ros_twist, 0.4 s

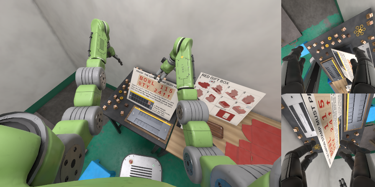R 634 -53 1139, 12 27 -95, -85 52 4, 62, tips 18 -39 147, 18 39 147, -18 39 147, -18 -39 147. L 676 306 1150, 0 0 -100, 64 -77 0, 126, tips 18 74 147, 18 -74 147, -18 -74 147, -18 74 147. Base. Head 8 55. Camera 110 11 1668, 56 8 -82, 14 -99 0

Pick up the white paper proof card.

right_twist: {linear: {x: 0.000, y: 0.000, z: 0.000}, angular: {x: 0.00, y: 0.00, z: 0.00}}
right_gripper: {position: 0.062}
right_thumb: {thumb_x: 0.000, thumb_y: 0.000, thumb_z: 0.000}
right_index: {index_x: 0.000, index_y: 0.000, index_z: 0.000}
right_middle: {middle_x: 0.000, middle_y: 0.000, middle_z: 0.000}
right_ring: {ring_x: 0.000, ring_y: 0.000, ring_z: 0.000}
left_twist: {linear: {x: 0.000, y: 0.000, z: 0.000}, angular: {x: 0.00, y: 0.00, z: 0.00}}
left_gripper: {position: 0.126}
left_thumb: {thumb_x: 0.000, thumb_y: 0.000, thumb_z: 0.000}
left_index: {index_x: 0.000, index_y: 0.000, index_z: 0.000}
left_middle: {middle_x: 0.000, middle_y: 0.000, middle_z: 0.000}
left_ring: {ring_x: 0.000, ring_y: 0.000, ring_z: 0.000}
cmd_vel: {linear: {x: 0.024, y: 0.001}, angular: {z: -0.008}}
head: {pan: 0.00, tilt: 0.00}
